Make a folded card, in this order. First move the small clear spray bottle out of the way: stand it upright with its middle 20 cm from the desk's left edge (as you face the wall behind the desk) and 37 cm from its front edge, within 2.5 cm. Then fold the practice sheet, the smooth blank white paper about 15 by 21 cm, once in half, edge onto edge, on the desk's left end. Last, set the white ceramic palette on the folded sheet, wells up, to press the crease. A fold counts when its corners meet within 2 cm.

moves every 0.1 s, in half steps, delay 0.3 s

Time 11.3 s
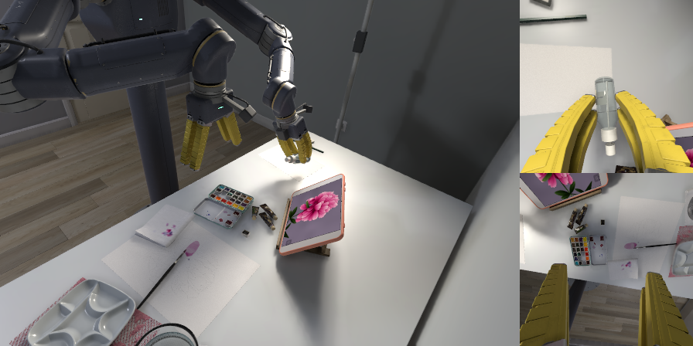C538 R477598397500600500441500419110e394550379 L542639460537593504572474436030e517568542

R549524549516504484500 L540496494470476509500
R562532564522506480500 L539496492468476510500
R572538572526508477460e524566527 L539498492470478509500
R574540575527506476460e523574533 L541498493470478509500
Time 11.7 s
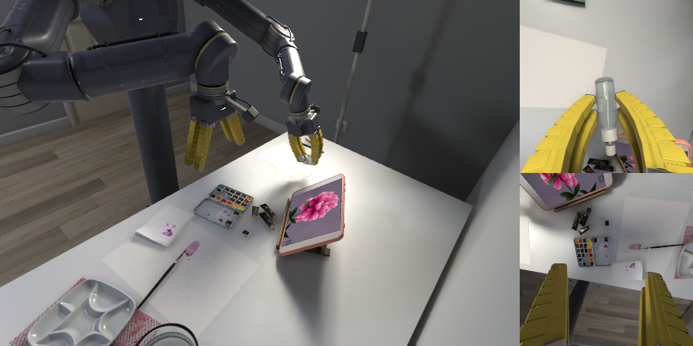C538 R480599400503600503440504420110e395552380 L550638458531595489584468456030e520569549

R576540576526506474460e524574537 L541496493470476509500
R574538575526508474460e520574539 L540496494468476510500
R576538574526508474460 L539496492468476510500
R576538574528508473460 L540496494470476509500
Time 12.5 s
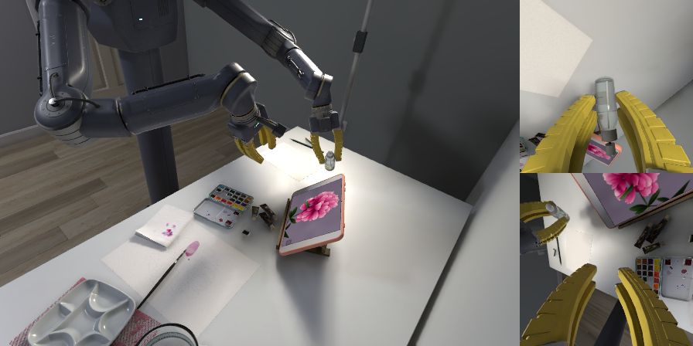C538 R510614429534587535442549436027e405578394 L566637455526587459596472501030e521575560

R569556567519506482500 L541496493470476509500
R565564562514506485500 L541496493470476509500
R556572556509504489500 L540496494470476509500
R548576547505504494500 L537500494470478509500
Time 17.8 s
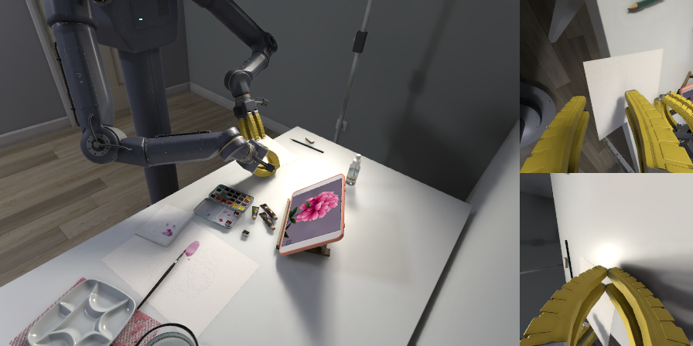C538 R520654465562564545448577462000e398616429 L503656511534582454548443434061e509593620

L500500500500500500460
R499506498 L500500500500500500460
L500500500500500500460
hold
L500500500500500500460
L500500500500500500460
L500500500500500500469
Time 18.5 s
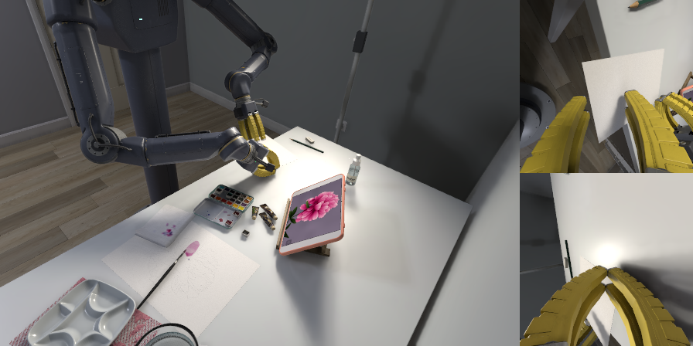C538 R520654465562564545448577462000e398616429 L503657511534582454548443434056e509593619

hold
hold
hold
L502492499501500502500
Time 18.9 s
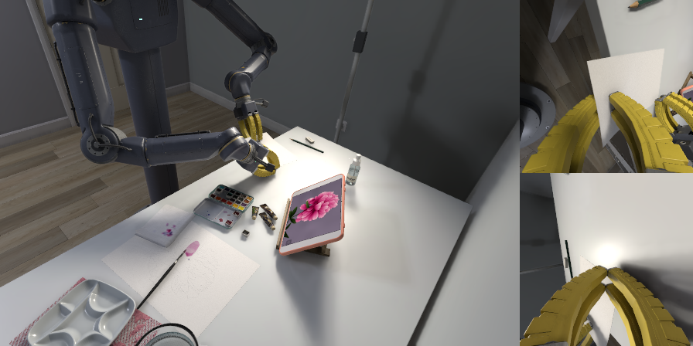C538 R520654465562564545448577462000e398616429 L503656511534582454548443434005e509593619

L507474493504500502500
L515454482509498506500
L520442473515498511500
L524444468521500517500
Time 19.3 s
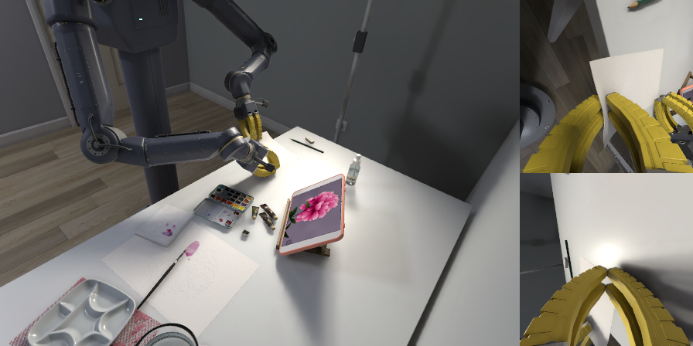C538 R520654465562564545448577462000e398616429 L504656510534582454548443434000e509593619

L525456466525500519500
L523470467527500520500
L523476467527500520500
L523478467528500519500
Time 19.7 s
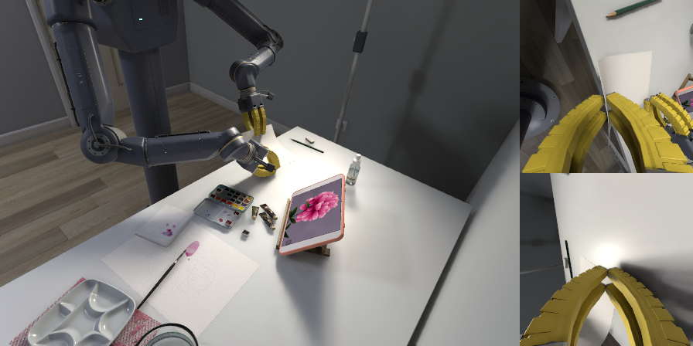C538 R520654464562564545448577462000e398616429 L507646506528588462552452429000e517587611

L523480467528500519500
L523484467528500519500
L526490467527500520500
L525496466527500520500
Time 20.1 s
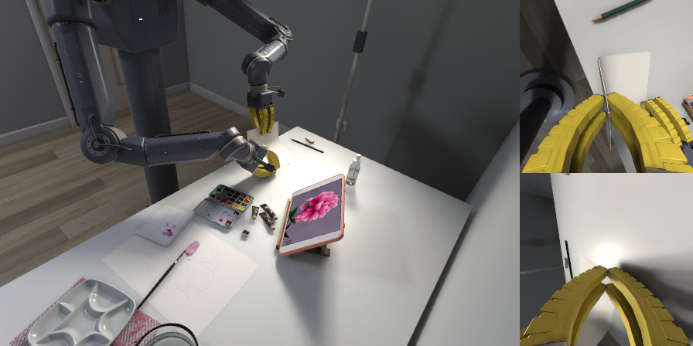C538 R520654464562564545448576462000e398616429 L511640500516596479557474423000e525577596

L525500466527500520500
L525504466527500520500
L525506466527500520500
L525510466525500519500
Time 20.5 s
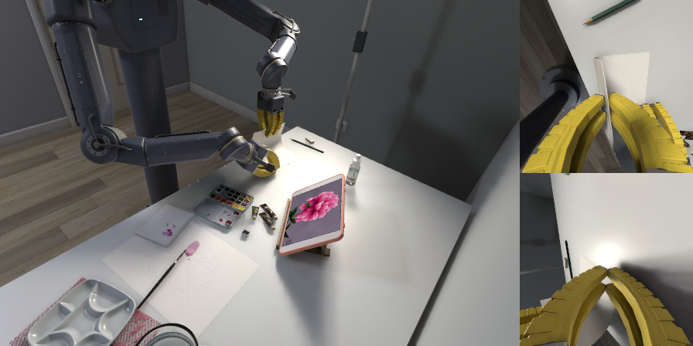C538 R520654464562564545448576462000e398616429 L516638494502600498559497420000e528569580

L525512466524500517500
L524518468523500516500
L524522468522500514500
L523526470519500513500
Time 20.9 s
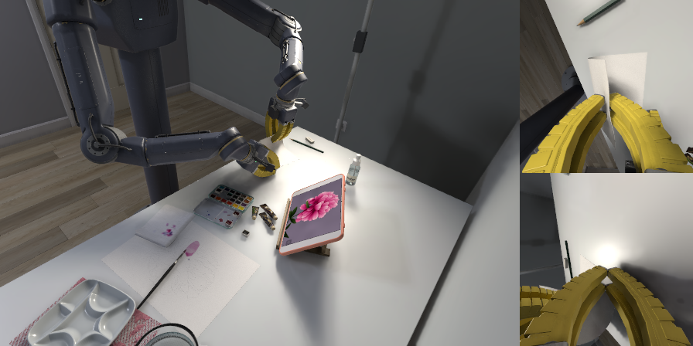C538 R520654464562564545448576462000e398616429 L521639487487598517558521421000e527564561

L519528475518500512500
R498498497 L513528484513500508500
R498486487 L509526489
R482476478 L510524493
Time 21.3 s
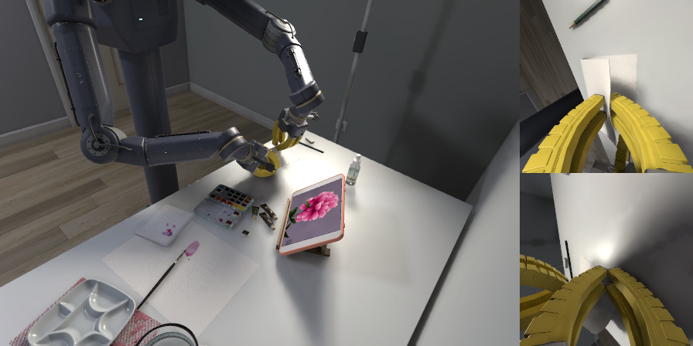C538 R520654464562564545448576462000e398616429 L526642480476591532554541426000e518564541

R456472472 L509520491
R433474488 L505516494
R429470520
R435470550
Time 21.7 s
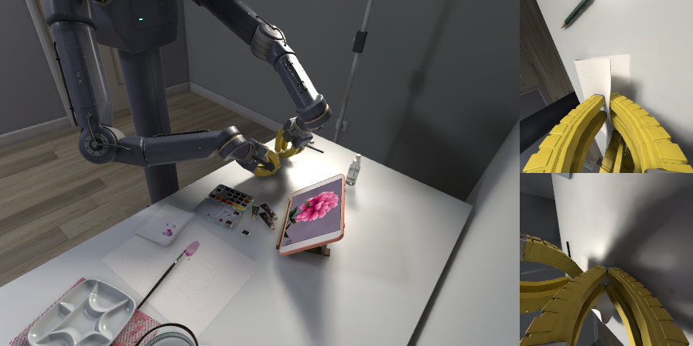C538 R519651462562565545448576462000e397615426 L528647477471588538552548429000e509566528

R448470566e460516516
R464476560502498499500
R476482549
R486488529
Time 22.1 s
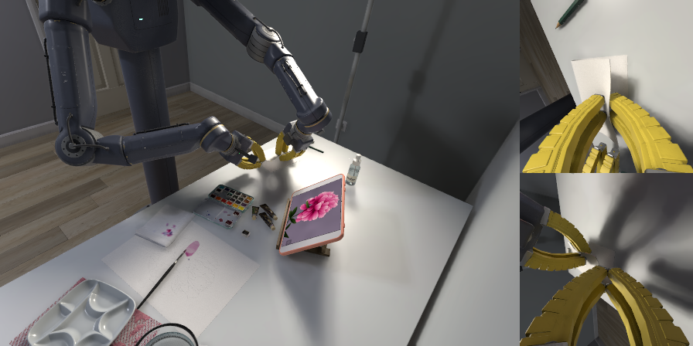C538 R506646465562565545448576462000e385615422 L529649477472588538552547429000e506567525

hold
hold
hold
hold
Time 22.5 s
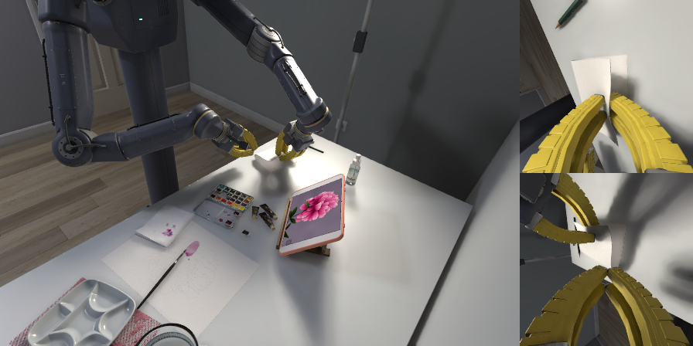C538 R500642475562564545448577462000e381617425 L529649477472588538552547429000e506567526

R516500513 L507512495498498497500
R538500527 L509524491495498496500
R561498545 L507530493495500496500
R572496550 L503526498
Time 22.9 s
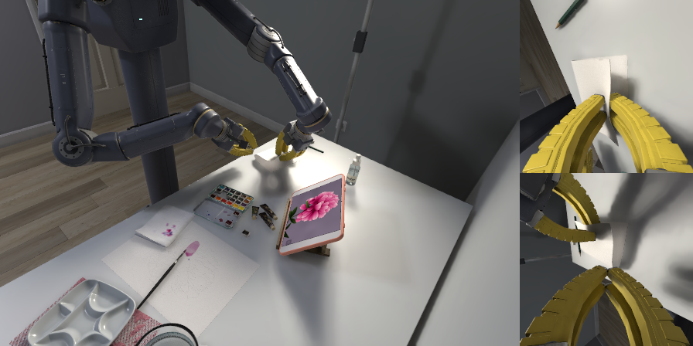C538 R500641475562564546448577462000e381617425 L529649477472588538552547429000e507567526

R565496547 L502516499
R549498534
R524500517
hold
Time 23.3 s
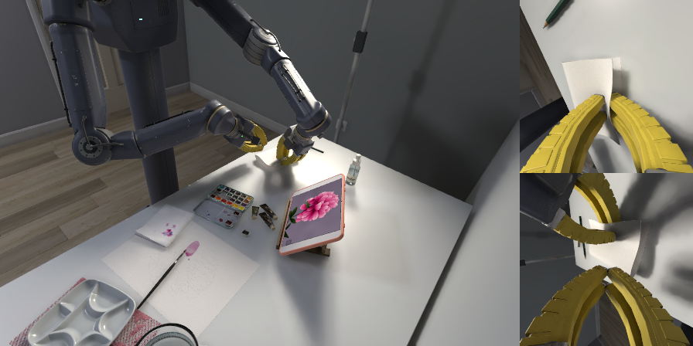C538 R510641483562564546448577462000e393619432 L530654476474590536553544428000e503569523

hold
hold
R507512503
R513526505
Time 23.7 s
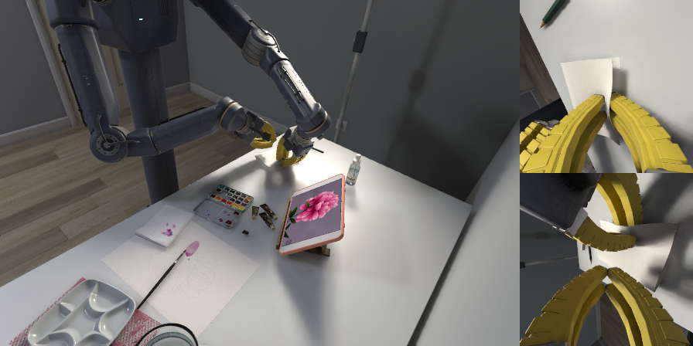C538 R517641487562564546448577462000e400620436 L530654476474590536553544428000e502569522

R512534506 L500502500
R503536505
R496536505
R496536505
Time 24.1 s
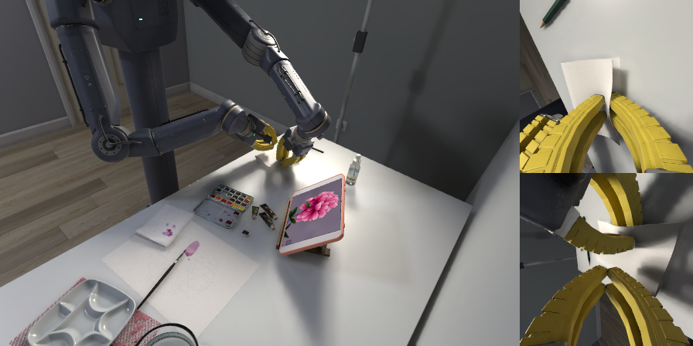C538 R519644488562564546448577462000e400620437 L530654476474590536553544428000e502569522

R495534503
R496530505
R492520510
R487510516
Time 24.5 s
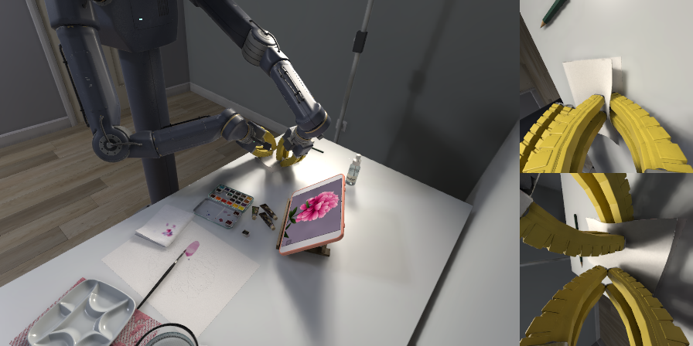C538 R518651489562564546448577462000e399622440 L530655476474590536553544428000e502569522

R482506520
R485504520e488510518
R494488516
R507474517
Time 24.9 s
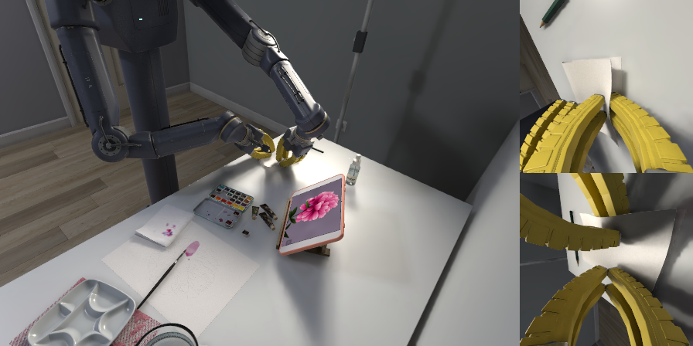C538 R517654491562564545449577462000e397623441 L530655476474590536553544428000e503569522

R536470526
R558480540
R559500539
R542516529
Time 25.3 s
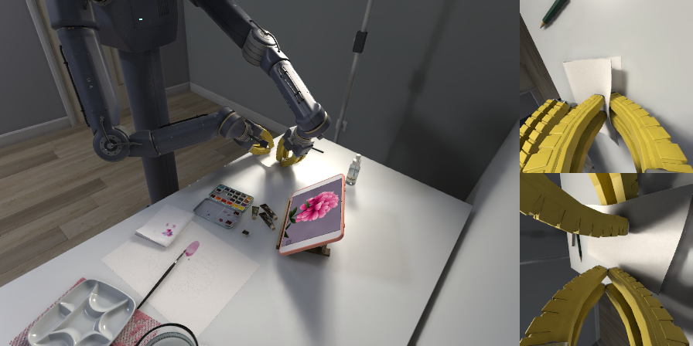C538 R517651494562564546448577462000e397624444 L530655476474590536553544428000e503569522

R522526514
R506526505
R499508498
R494488499
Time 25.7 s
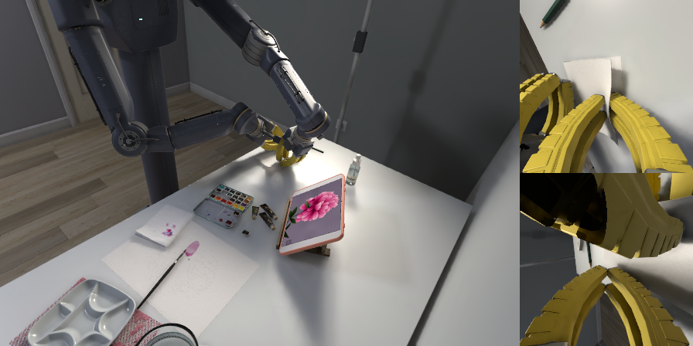C538 R527651501561564546448577462000e408623450 L530655476474590536553544428000e502569522

R488468496
R481460494
R481462494
R486472498
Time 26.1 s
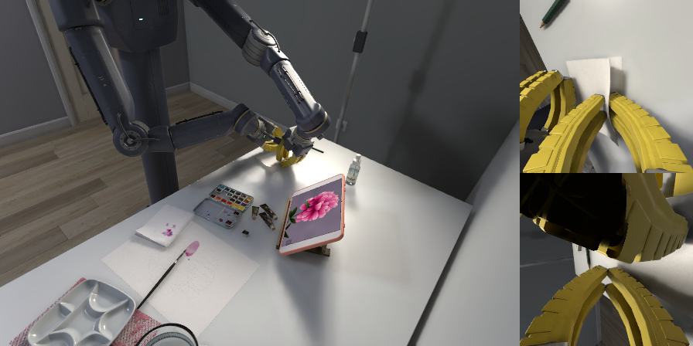C538 R527652501562564546448577462000e408623451 L530655476474590535553544428000e503569522

R493486497
hold
R500500500
hold
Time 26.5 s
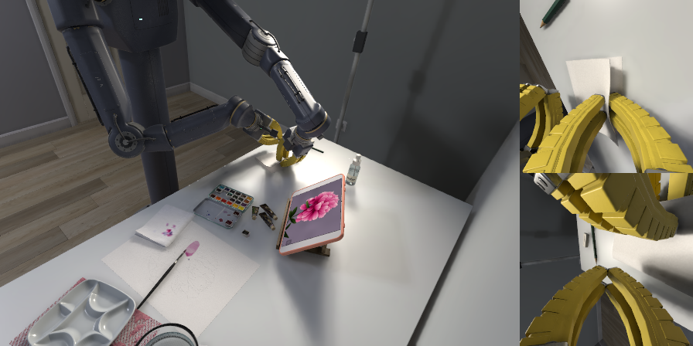C538 R524644500562564546448577462000e406623448 L530655476474590535553544428000e503569522

R499498498498500501526 L500500500500500500530
R490492482497498502500 L500492500
R480484465495498503500 L500484500
R466472441493496505500 L500484500
R454466424491496509500 L500490500
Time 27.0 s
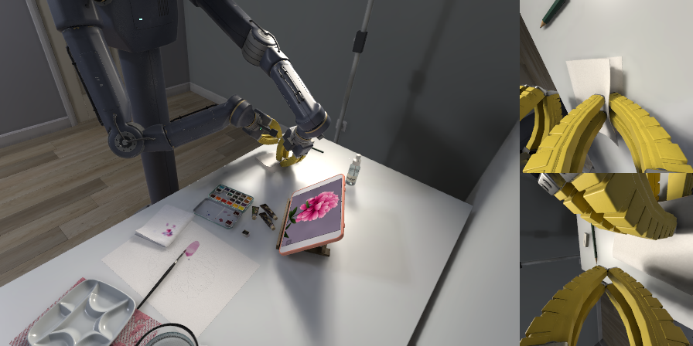C538 R523644500561564545448576462000e406623448 L530655476474590536553544428000e502569522

R446466413490494510500
R444470410488492511500 L502496499
R442476406486492512500 L507488493
R442482404486492512500e465452419 L513476484
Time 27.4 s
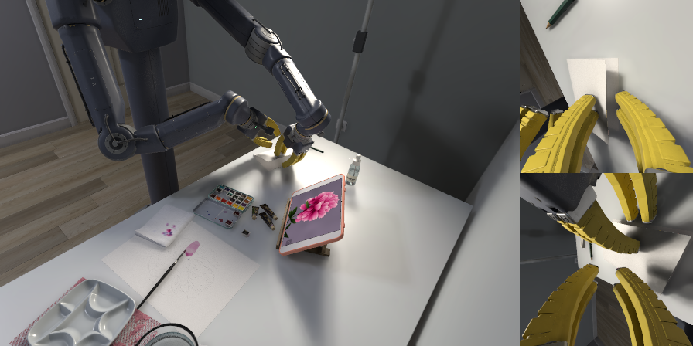C538 R517639489558569543446573457027e403619437 L530652476474590535553544428031e505568525

R442490404486492512500e463454426 L520462476495500496500
R441496405486492515500e461452430 L529452475490502492519
R444500410486492515500e462452436 L537446486484500487500
R448502415486492512500 L537444494480500485500
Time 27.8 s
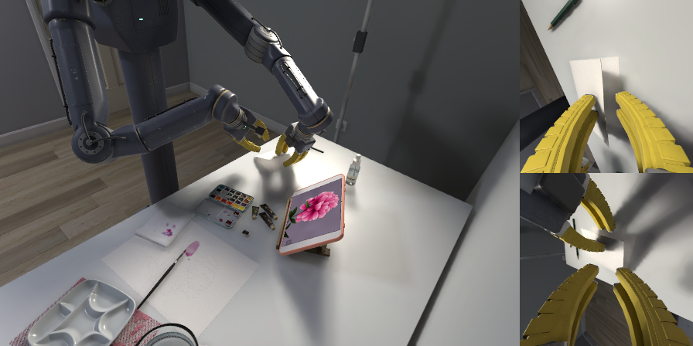C538 R505634471551576539444564448027e396610419 L531649474474590535553544428031e504566522

R449504416486492512500 L542446522481500487500e580466600
R444504410485492513500 L547450546483500490500e573468605
R442504404485492513500 L551456567487500492500e564472609
R442504404483492514500 L553460575489500495500
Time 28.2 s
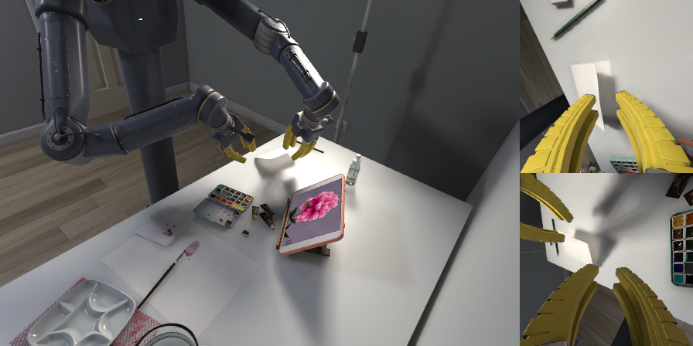C538 R494634452542584534442554439027e388601407 L538639471482595526556532424031e514560531

R442504404484492516500 L552460574492500496500
R442504404484492516500 L550462572492498496500
R441502402485492513500e461458472 L541468559493500497500
R440502403485490513500e461462476 L531478544496500498500
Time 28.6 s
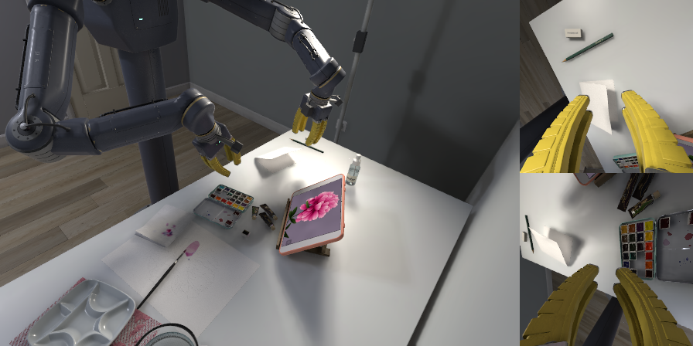C538 R482634433533591526441542431027e380591397 L548629482489598516558520421051e527554552

R440504403483492514500e464462476 L517488525
R442504404483492514500e468460479
R442504404483492514500e467464481 L501498502500500500500
R441504402485492513500e469466483 L499500498
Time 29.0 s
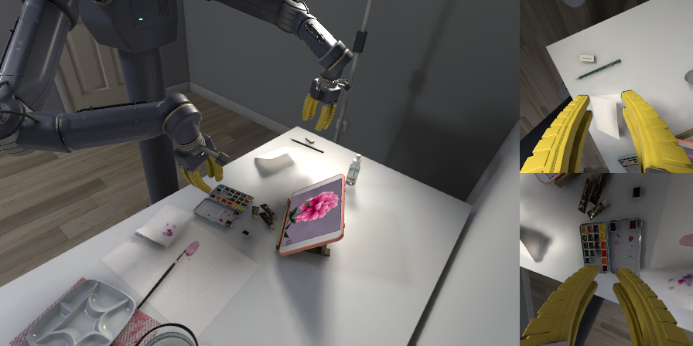C538 R470635413523596518442528423027e371582390 L556623494492599512558514420051e533551568

R439502403485492513500e468468486
R441502405483492514500
R442502404483492514500
R442502404483492514500
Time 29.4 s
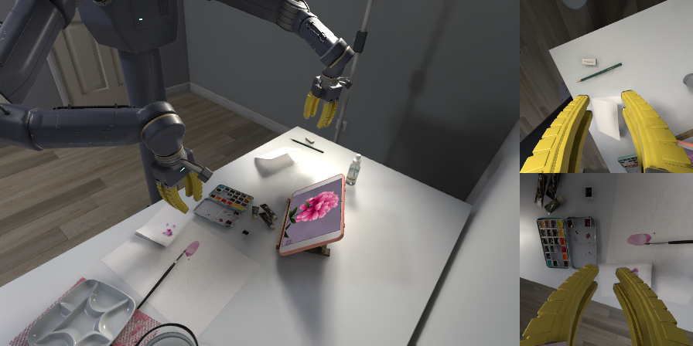C538 R458636393513599508445514418027e364574386 L557622496492599511559514420051e533550569

R441502402483492514500
R441502402482492513500
R443502405484492511500
R443502408485492513500
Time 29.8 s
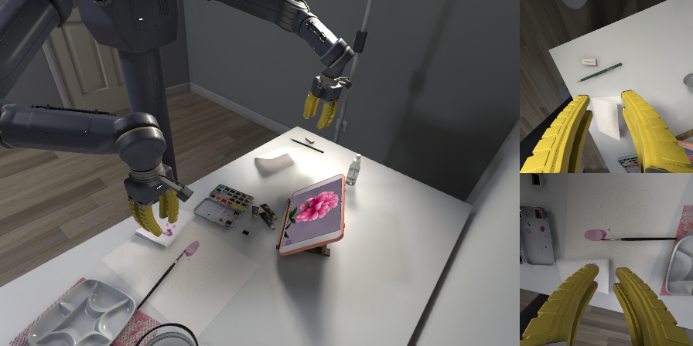C538 R446636373503600498449500414027e359568384 L557622496492599511559514420051e533550569

R450502422486494512500
R464502442489496508500
R479500466493498505500
R492500486497498502500
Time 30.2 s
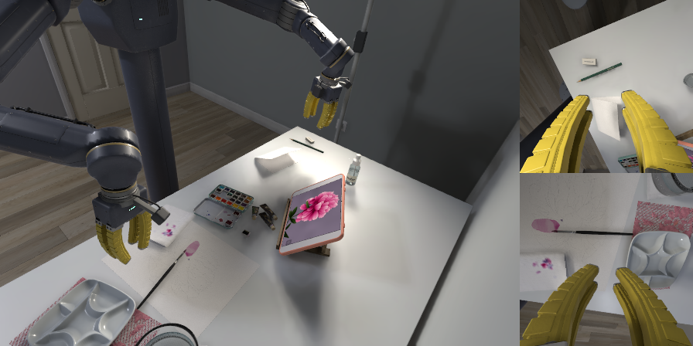C538 R434637354495599487455486412027e355564383 L557622496492599511559514420051e533551569

hold
hold
hold
hold
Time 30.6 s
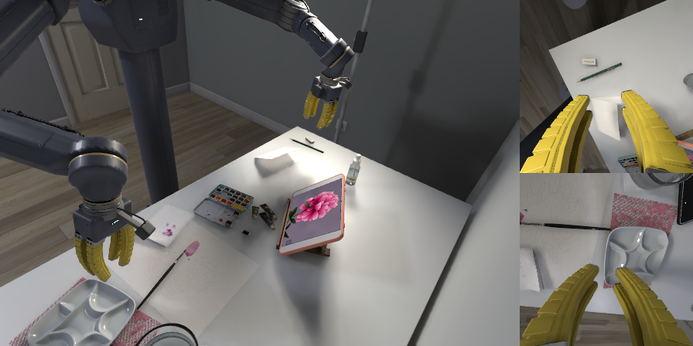C538 R429637345491598482457480412027e354563383 L557622496492599511559514420051e533551569

R499514496
R499530488
R497550482500502500500
R495560479
R496560483
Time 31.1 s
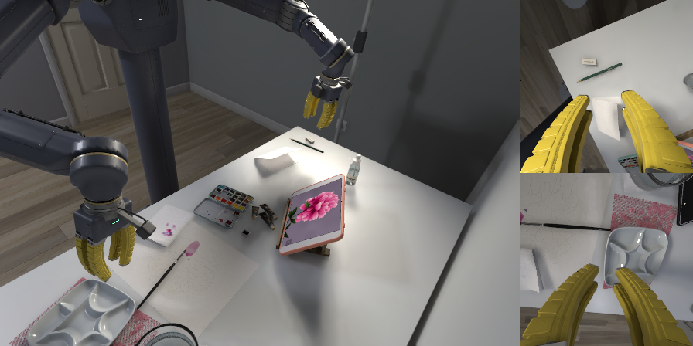C538 R429637345491598481458479412027e354563383 L557622496492599511559514420051e533550569

R496550488
R497538492
R497530495
R498516497
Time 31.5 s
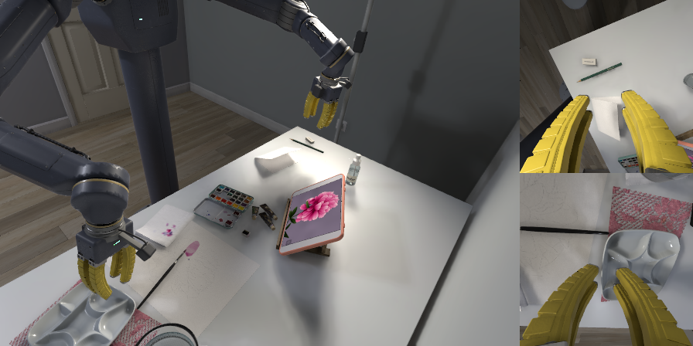C538 R428650341490598482457480412027e358570385 L557622496492599512559514420051e533550569

hold
hold
hold
R501502502500500500473
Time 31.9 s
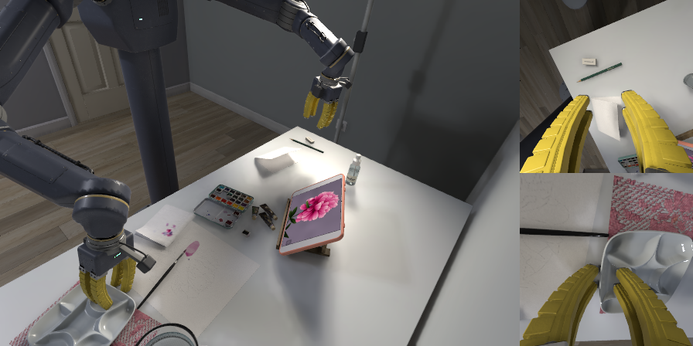C538 R428655340490598482457479412027e358572386 L557622496492599511559514420051e533550569

R501504502
hold
R500506500
R499508498
R500508500
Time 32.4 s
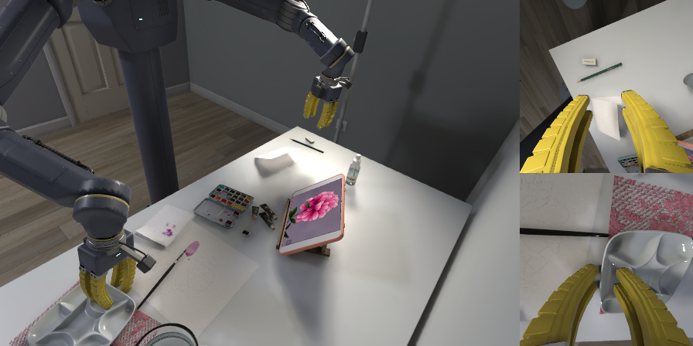C538 R428655340491598481457479412026e358572386 L557622496492599511559514420051e533550569

R499508498
R499504498500500500500 L500500500
R499496498494500502500
R499484498488500504500
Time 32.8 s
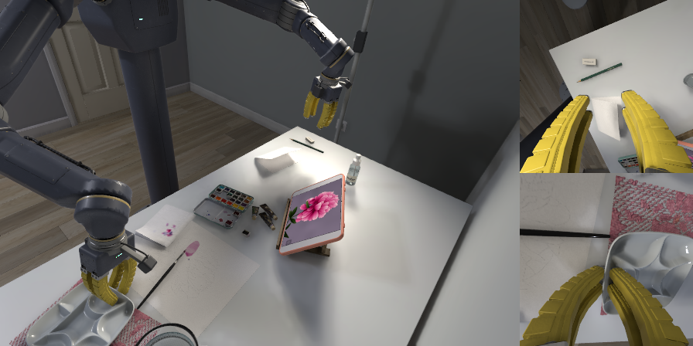C538 R428656340491598481457479412003e359573386 L557622496492599511559514420051e533550569

R499470498483500507500
R499462498480500509500
R499456498476500512500
R499452498475500513500
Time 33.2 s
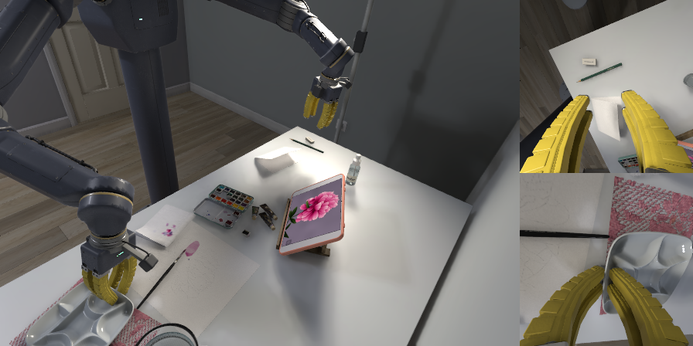C538 R428655340489597477458474413002e358572386 L557622496492599512559514420051e533550569

R500442497471500515500
R500438497468500517500
R500434497465500517500
R498436497465500517500
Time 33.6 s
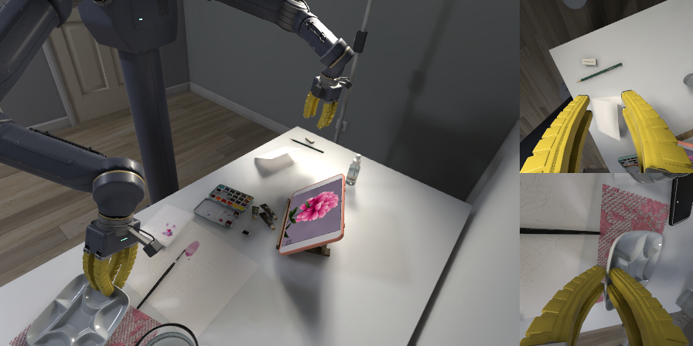C538 R427646340482591462460458419002e358570385 L557622496492599512559514420051e533550569

R499448498473500514500
R502464499481500511500
R502480499489500505500
R500492500
